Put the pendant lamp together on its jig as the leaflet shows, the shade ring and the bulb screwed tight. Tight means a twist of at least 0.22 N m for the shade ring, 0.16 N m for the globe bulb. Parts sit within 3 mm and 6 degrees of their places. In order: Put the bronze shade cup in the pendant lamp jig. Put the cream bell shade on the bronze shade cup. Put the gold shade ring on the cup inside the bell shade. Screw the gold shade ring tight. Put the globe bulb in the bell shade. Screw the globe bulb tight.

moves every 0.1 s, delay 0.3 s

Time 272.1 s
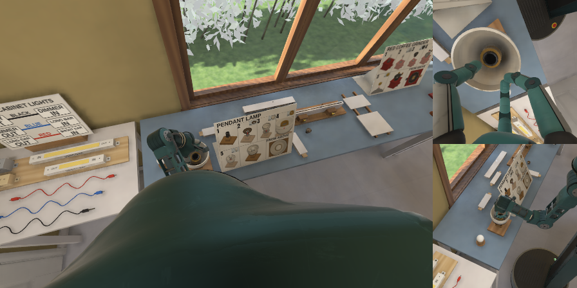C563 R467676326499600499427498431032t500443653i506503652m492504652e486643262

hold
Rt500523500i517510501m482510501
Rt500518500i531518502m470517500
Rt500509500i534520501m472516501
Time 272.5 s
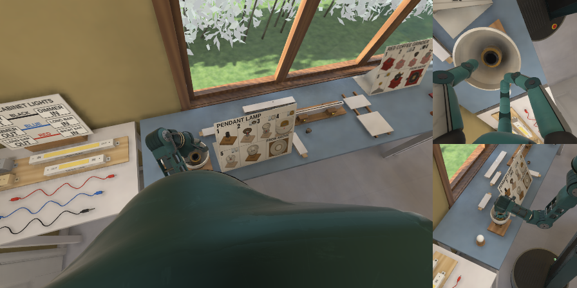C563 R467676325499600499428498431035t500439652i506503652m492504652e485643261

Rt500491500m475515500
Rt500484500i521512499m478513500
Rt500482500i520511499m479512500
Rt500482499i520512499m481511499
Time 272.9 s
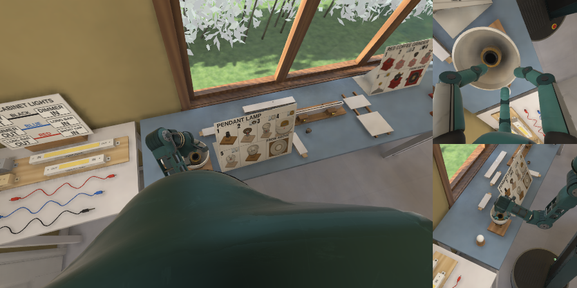C563 R467676326499600499428498431059t500456653i530517654m470517653e486643262

Rt500485500i518510499m483510499
Rt500482500i513508500m484509499
Rt500486500i512507500m487508500
hold
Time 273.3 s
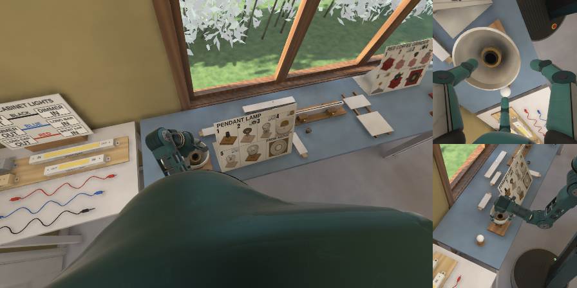C563 R467676326499600499428498431110t500435653i554531653m445532653e486643262

Rt500500501i505503500
Rt500499500
R500504500t500504500i497498500m504497500
R499514500501500500500
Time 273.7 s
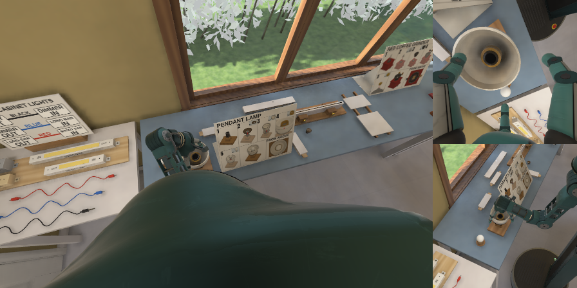C563 R467676326499600499428498431148t500417653i571541653m427542653e486643262

R499524500501500499500
R500530499501500499500
R500530500
R500527500
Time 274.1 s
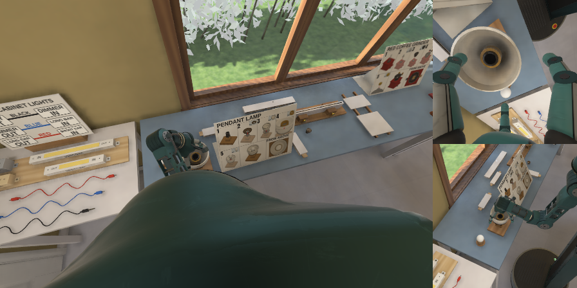C563 R467678326499600499428499431144t500420653i569540653m431540653e486643261

R500520500
R500512500
R500506492
R501503475
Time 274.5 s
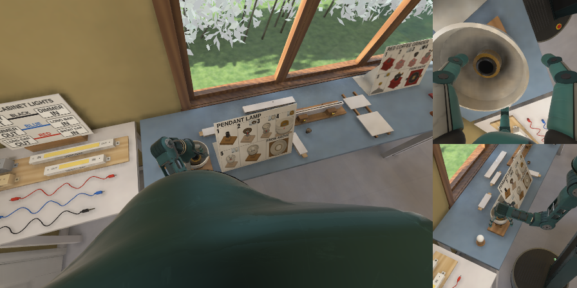C563 R467691326500600499428500431142t500421653i569540653m431540653e488644258

R497501465
R487500467
R476500480t500506502
R466500497
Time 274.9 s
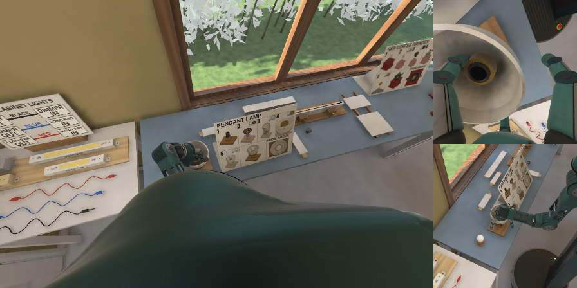C563 R467694321500600500428500431144t500418652i569540653m431540653e490644253

R466500515t500505501
R472501532t500503500
R490502537t500496499
R509501533t500493498
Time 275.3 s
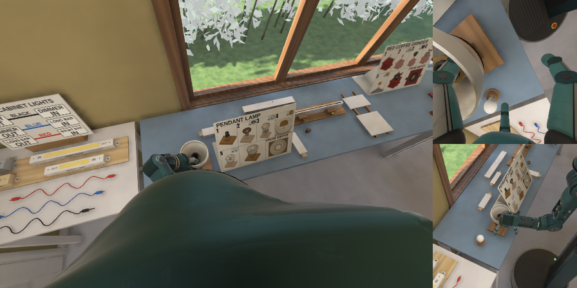C562 R459695312501600500426501433142t500421653i569540653m431540653e489645252

R525499520t500490498
R534499502t500491498
R534500484t500492498
R526499470t500498499
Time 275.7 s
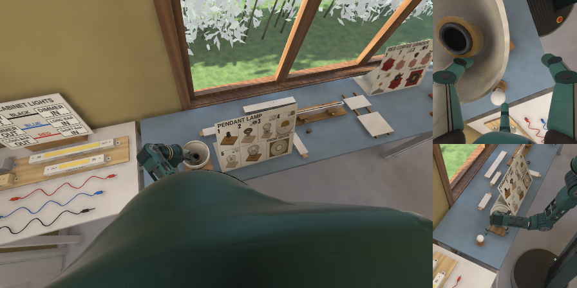C563 R455695323500600500428500431137t500428654i569540653m431540653e484643260

R509498466t500504501
R491499470501501499500t500506502
R477501481t500508502
R467501498t500508502
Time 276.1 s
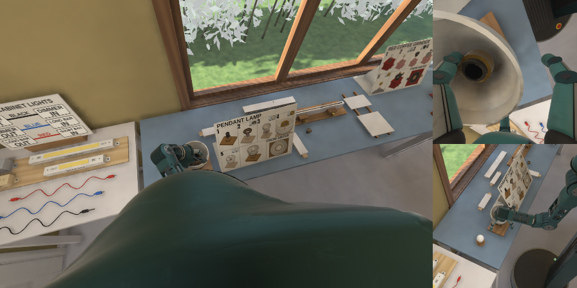C563 R465695320499600499428499430147t500413650i569540653m431540653e489644253

R467501516t500508502
R472501533
R489502537
R508501533t500492499
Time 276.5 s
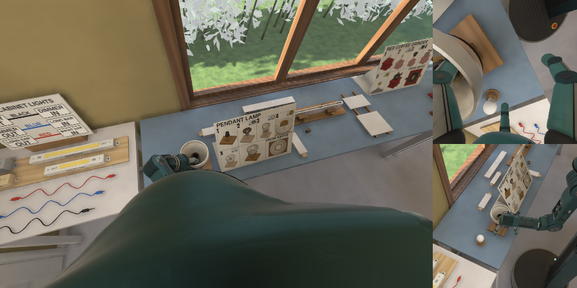C562 R460695312502600500426501433143t500419652i569540653m431540653e489645252

R524499520t500490498
R534499502t500490498
R535500485t500491498
R527500470t500497499
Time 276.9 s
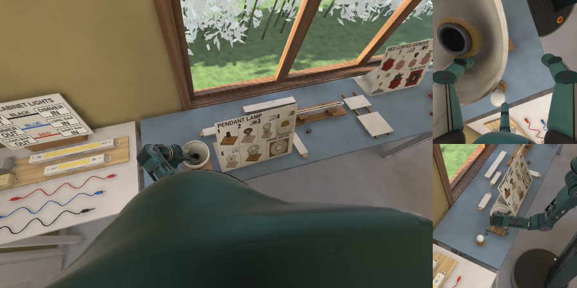C563 R455696323500600500428500431137t500428654i569540653m431540653e484643259

R510499465t500504501
R491499469t500506502
R476500482t500507502
R467501499t500508502
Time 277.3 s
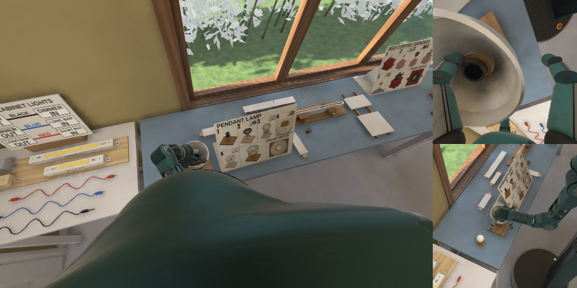C563 R465696320499600500428499430147t500413650i569540653m431540653e489644252

R467501516t500507502
R471501533t500505502
R489502538
R509501534t500493499
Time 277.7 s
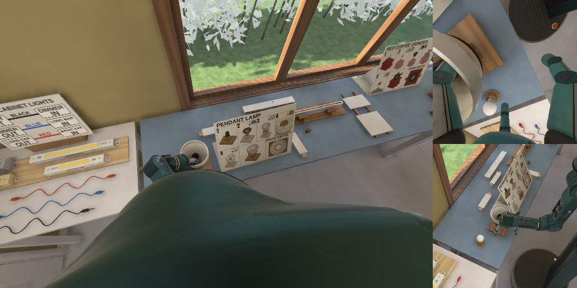C562 R460696312502600500426501433143t500419652i569540653m431540653e489645252

R525500520t500491498
R534499502t500491497
R532499491t500492497
R520499489
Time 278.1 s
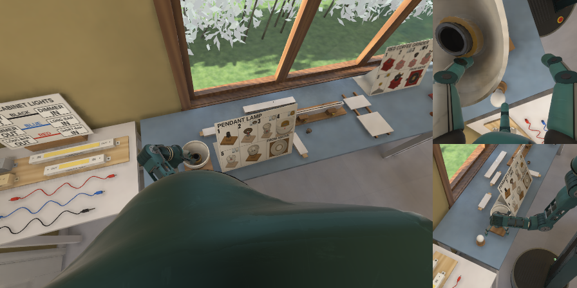C563 R455696323500600500428500431137t500428655i569540653m431540653e484643259

hold
Rt500503501
Rt500505502
Rt500507502
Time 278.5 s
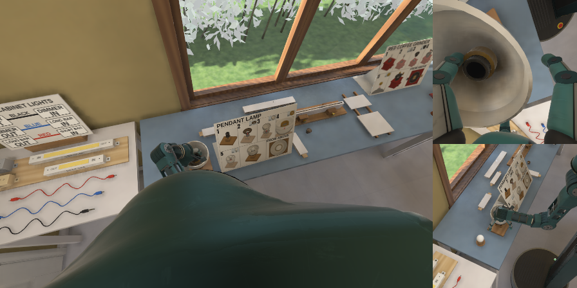C563 R464696323499600500428499430145t500416651i569540653m431540653e487644256

R502500495t500507502
R506500484t500508502
R506501475
R498501474t500510503
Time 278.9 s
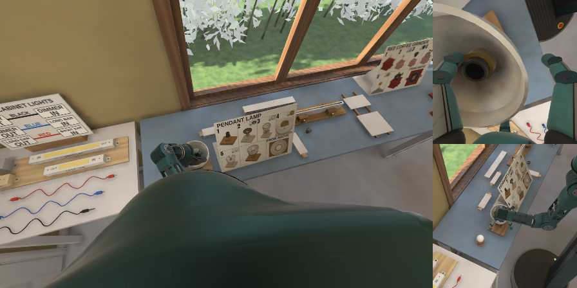C563 R465696323500600500428500431145t500416651i569540653m431540653e488644256

R488500479t500510503
R479500486t500509503
R474501496t500507502
R472501508
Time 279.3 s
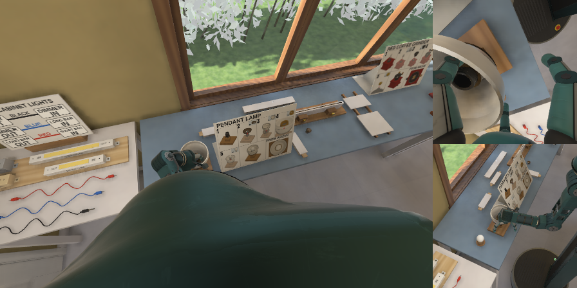C563 R466697316500600500427500431144t500418651i569540653m431540653e491645250

R475500518t500500499
R483500524t500496499
R494500526t500494499
R505500525t500492499
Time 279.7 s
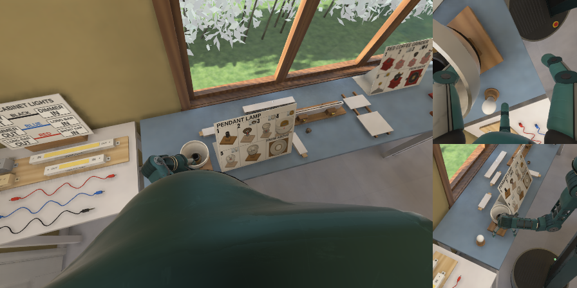C563 R457697313501600500427501432137t500429654i569540653m431540653e489645252

R509499522t500490498
R504498516t500490497
R498490510t500492497
R497478504t500498499
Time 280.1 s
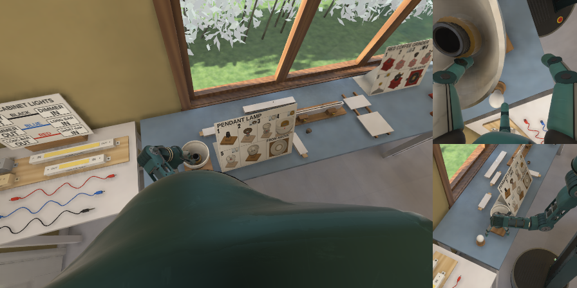C563 R453697323500600500428500431137t500428654i569540653m431540653e483643260

R498466501t500501501
R499458500
R502461500500496500500t500502501
R506472501500489500500
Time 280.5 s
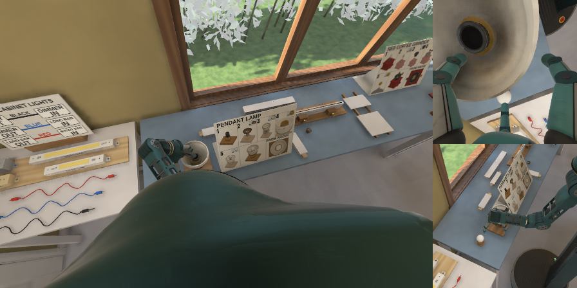C563 R453693327500600500428500431144t500418651i569540653m431540653e481642263

R513484504499483500500
R521493506499478500500
R527499507500474500500
R531500508501472500500
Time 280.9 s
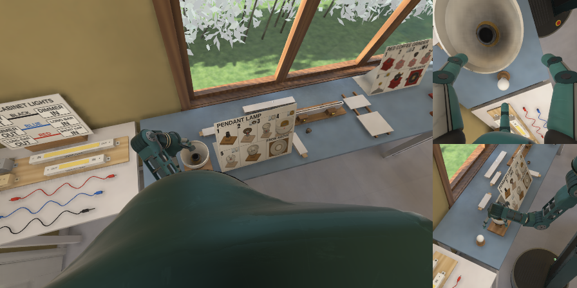C563 R454677328500600501433500426142t500420653i569540653m431540653e481641264

R530501507501473500500
R527502506500476500500
R520506505500478500500
R511514504501480499500
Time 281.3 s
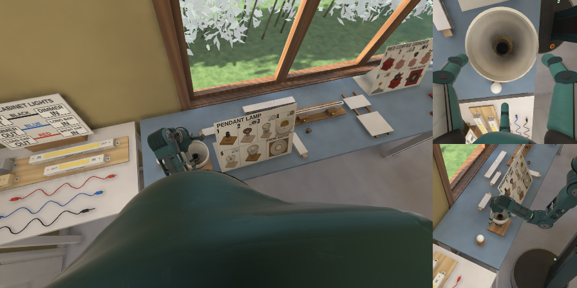C563 R465676330500600500464500407142t500421653i569540653m431540653e487643260

R504519501501483499500
R501519500500487500500
R501515499500491500500
hold
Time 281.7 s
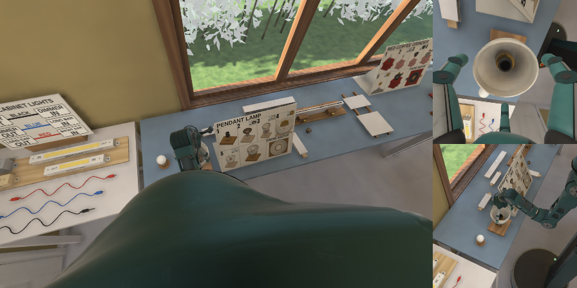C563 R473679333500600500497500400142t500421653i569540653m431540653e492644256

R500502500
hold
hold
Rt500504500i496498500m504498500
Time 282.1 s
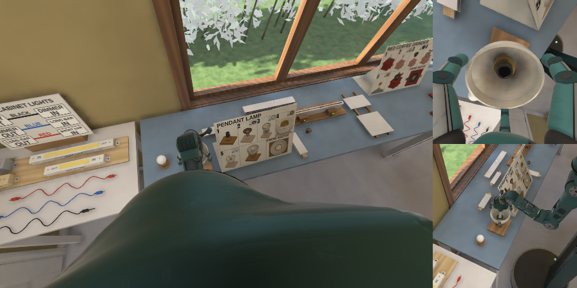C563 R474685332500600500511500401142t500421653i569540653m431540653e493645254

hold
Rt500504500
Rt500503500i497498500m503498500
Ri497498500m504498500
Rt500502500i497498500m499500500
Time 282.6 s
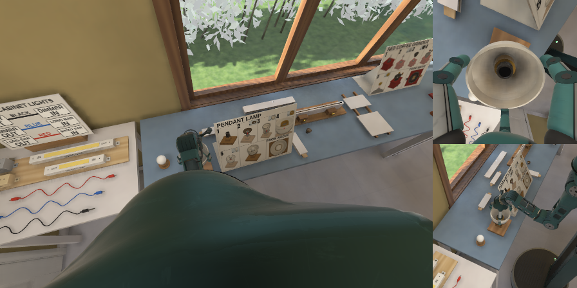C563 R474685333500600500511500401134t500425653i565537653m435538653e493645254

Rt500503500i501501500
Rt500507501i489494502m512493502
Rt500517502i475486502m526485502
Rt500527501i462478499m538478499
hold
Ri464479499
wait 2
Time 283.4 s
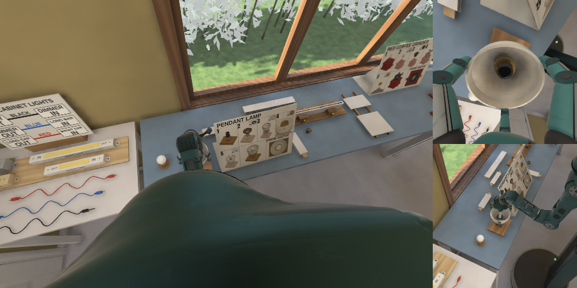C563 R474685333500600500511500401127t500429653i562536653m437536653e493645254

R500495500500509501500
R500491500500518501500
R500491501500522500500
R500491501500523500500
R500491500500523501500
R500491501501522501500
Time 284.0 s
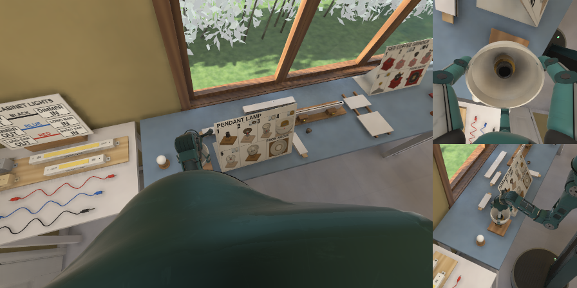C563 R474684332500600500499500400127t500429653i562536653m437536653e493645253

R500491501500515500500
R500491501500508500500
hold
hold
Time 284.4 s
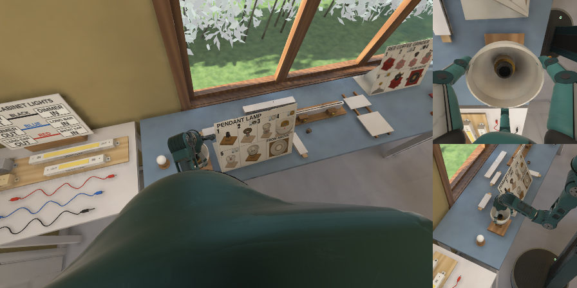C563 R474684332500600500469500405127t500429653i562536653m437536653e491644255

R500491501500512501500
R500492500500522501500
R500493501501527501500
R500496501500528500500
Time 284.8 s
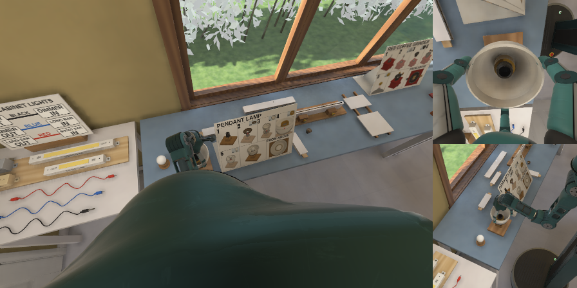C563 R474684332501600500464500407127t500429653i562536653m437536653e491644256

R500500500499529500500
R499503499499530501500
R498504499499532501500
R498504499499532500500
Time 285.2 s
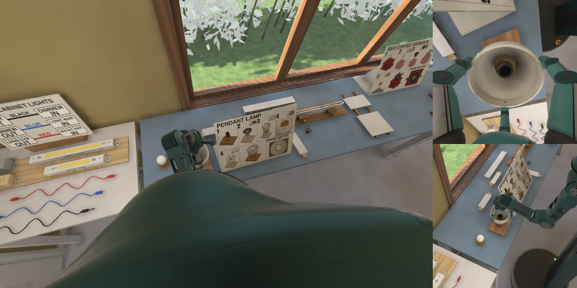C563 R474684333500600501441501419126t500431654i563536653m437536653e489644260

R501504498499524499500t500524501i462479500m533482500
Ri461478500m530484500
R503504497m529485500
R503504497498511500500m530485500
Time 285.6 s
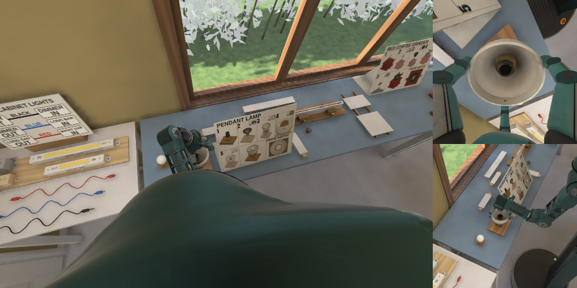C563 R473684334500600501419501441126t500429653i565538652m441534653e486642265

Ri461477500m530485500
Ri461477500m530485500
Ri461476500m530486500
Rt501519502i471482502m523489501
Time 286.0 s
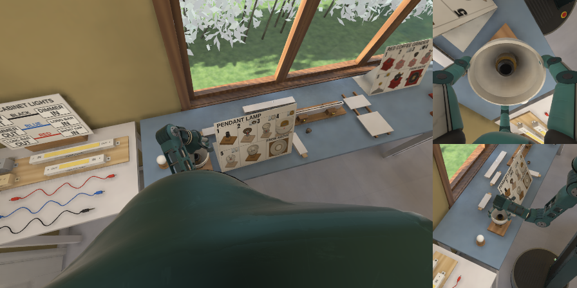C563 R473684334500600501416501446126t500429653i565538652m441534653e486642266

Rt500506501i490494502m508496501
Rt500499500i501500500m499500500
Rt500499500i501501500
Rt500498500i502501500m499501500
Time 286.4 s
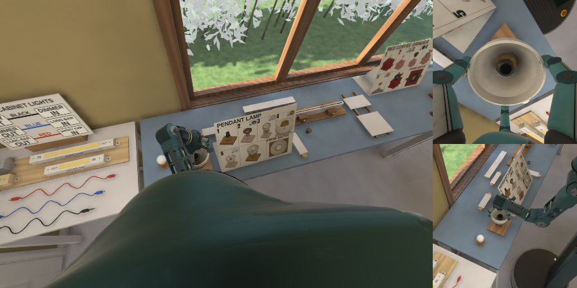C563 R473684334500600501415501448126t500429653i565538652m441534653e486642266

R501503497499503500500t500498500i502501500m500500501
R501502498t500494500i504502500m496502501
Rt500495500i502501501m495503501
Ri499500501m495503500
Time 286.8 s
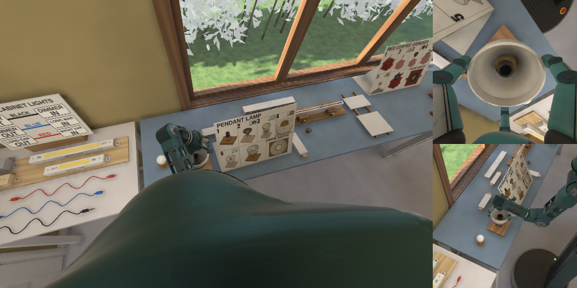C563 R474684333500600501413500452132t500426653i567539652m437536653e486642266

Rm498501499
R500499500i498499500
R500493500
R500486500
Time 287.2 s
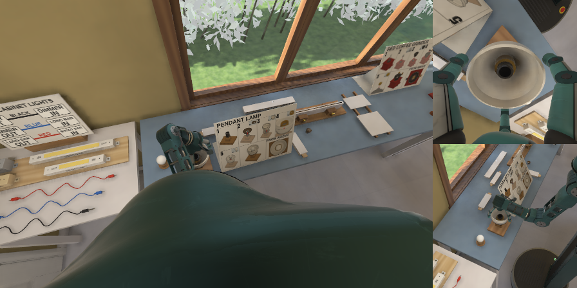C563 R474685333500600500412500453143t500421653i570540653m432540653e486642266

R500481500
R500480499
R500487500
hold
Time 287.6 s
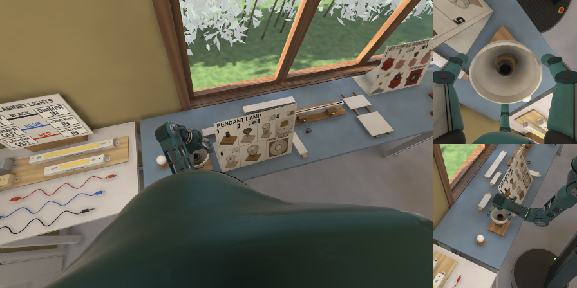C563 R474681333500600500412500453141t500421653i568539653m432539653e485642267

hold
R500500500
R498498500500499500500t500502500i498499500m502499500
R491492500500493500500t500508500i493496500m507496500
R482486501500485500500t500511499i490494500m510494500
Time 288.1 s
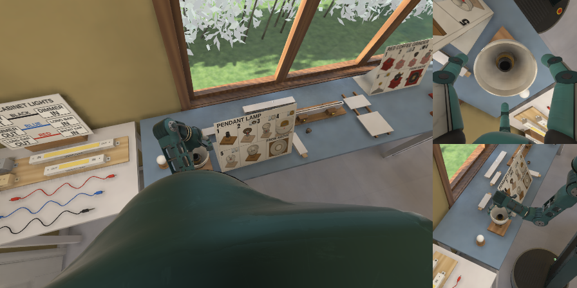C563 R474676333500600500412500453141t500421653i568539652m432539652e485641268

R469486502500477500500t500510499i490494500m510494500
R459490503500472500500t500507500i490494500m510494500
R452496503500469500500t500505500i490494500m510494500
R450502503500468500500t500505500i490494500m510494500
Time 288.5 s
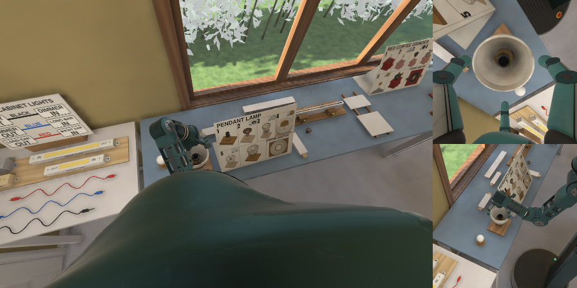C563 R470673333500600500417500444127t500428653i562536653m438536653e483641268

R450510502500468501500t500506500i490494500m510494500
R451517503500469501500t500508500i490494500m510494500
R456526502500470501500t500509500i491495500m509495500
R462533502500472501500t500509500i496498500m504498500
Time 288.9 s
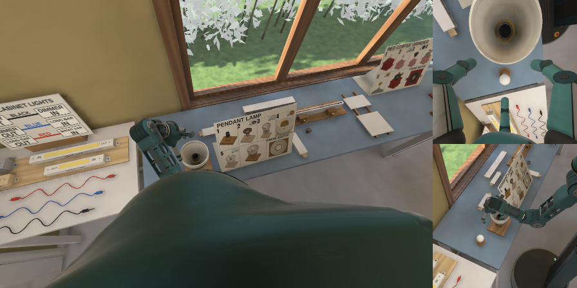C563 R451671334501600500450501414103t500436653i550529653m450529653e477639270

R473537502500476501500t500509500i497498500m503498500
R484536501500481501500t500509500
R493531500500488502500t500502500i494497499m506497499
R497525500501494502500t500509499i486492497m514492497
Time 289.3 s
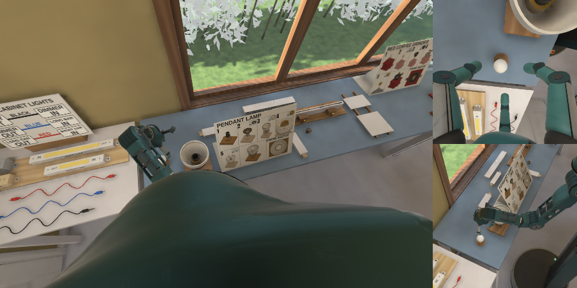C563 R432681335501600500492500400081t500446653i540523653m460523653e473638270

R500514500501498501500t500501500i499500500m501500500
Rt500502500i504502501m496502501
R500501500
hold
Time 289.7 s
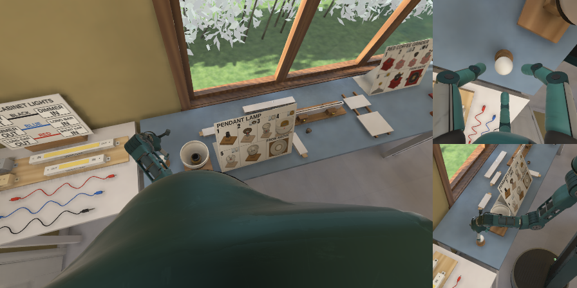C563 R427694336500600500512500401068t500453652i535520652m465520652e473638269

hold
R499510500
R498520500
R498526500
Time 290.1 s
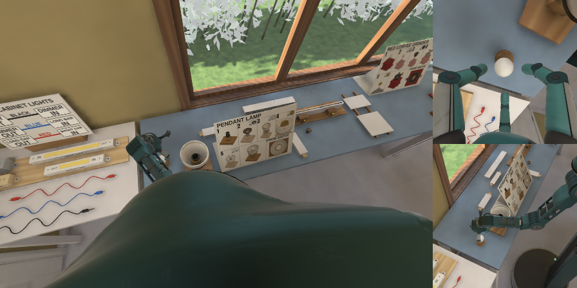C563 R427696336500600500512500401071t500455652i538522653m462522653e474639269

R499525500
R500522500
R500516500
R500509500
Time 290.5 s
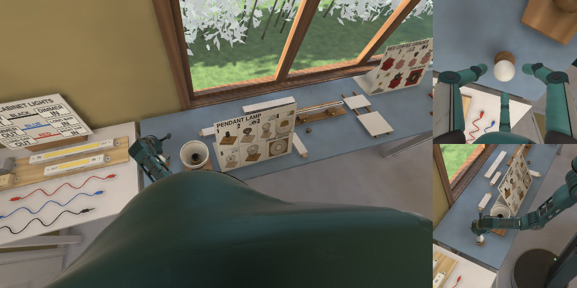C563 R426703336500600500512500401072t500455652i538522653m462522653e473638270

hold
hold
hold
Rt500503500i497498500m503498500
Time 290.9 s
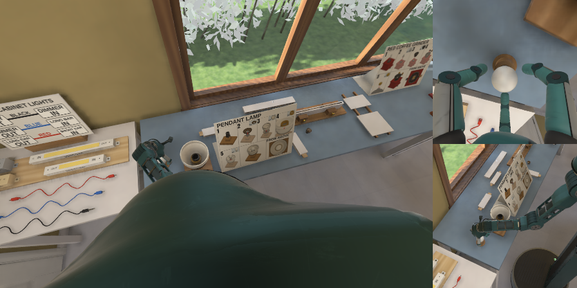C563 R426710336500600500512500401072t500455652i538522653m462522653e472638270

Rt500505500i495497500m505497500
Rt500505500
Rt500505500i495497500m505497500
Rt500505500i495497500m505497500
Rt500505500i495497500m505497500
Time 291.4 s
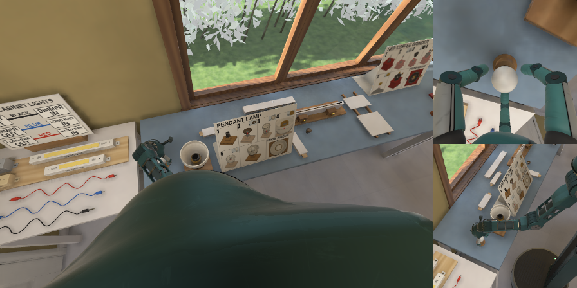C563 R426710336500600500512500401065t500459652i535520653m465520653e472638270

Rt500505500i495497500m505497500
Rt500505500i495497500m505497500
Rt500505500i495497500m505497500
Rt500502500i498499500m505497500
